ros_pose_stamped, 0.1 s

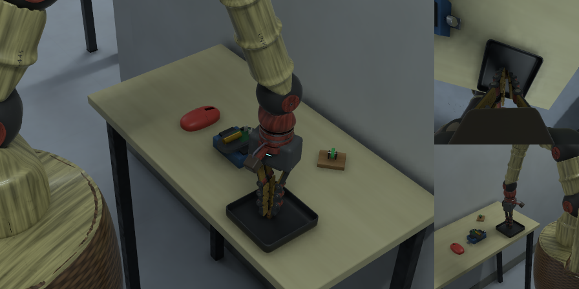R 474 -251 44, 0 0 -100, 1 -100 0, 6. Camera -457 -736 1063, 64 42 -64, 55 -83 0
pose: {position: {x: 0.4743, y: -0.2509, z: 0.0439}, orientation: {x: -1.000, y: -0.006, z: 0.000, w: 0.001}}
gripper: {position: 0.0058}

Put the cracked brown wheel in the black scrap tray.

pose: {position: {x: 0.4737, y: -0.2510, z: 0.0420}, orientation: {x: -1.000, y: -0.009, z: -0.002, w: 0.001}}
gripper: {position: 0.0260}
